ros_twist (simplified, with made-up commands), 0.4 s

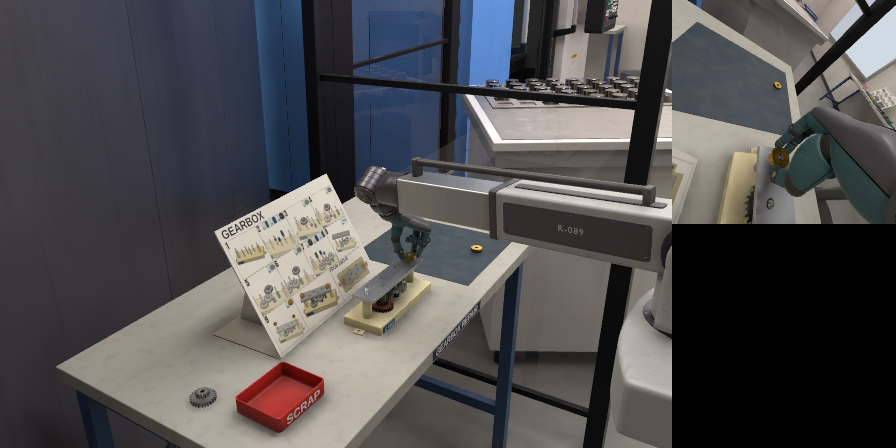R 686 -237 102, 0 1 -100, -46 -89 -1, 24, tips 15 27 122, 24 66 123, 6 67 123, -8 28 67, -17 30 58. Base. Camera 22 999 778, 53 -75 -39, -82 -57 -3

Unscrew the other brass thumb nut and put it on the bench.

twist: {linear: {x: 0.000, y: 0.000, z: 0.001}, angular: {x: -0.02, y: 0.00, z: 2.08}}
gripper: {position: 0.009}
thumb: {thumb_x: 0.000, thumb_y: 0.000, thumb_z: 0.000}
index: {index_x: 0.000, index_y: 0.000, index_z: 0.000}
middle: {middle_x: 0.000, middle_y: 0.000, middle_z: 0.000}
ring: {ring_x: 0.000, ring_y: 0.001, ring_z: -0.008}
little: {little_x: 0.000, little_y: 0.001, little_z: -0.003}
cmd_vel: {linear: {x: 0.000, y: 0.000}, angular: {z: 0.000}}
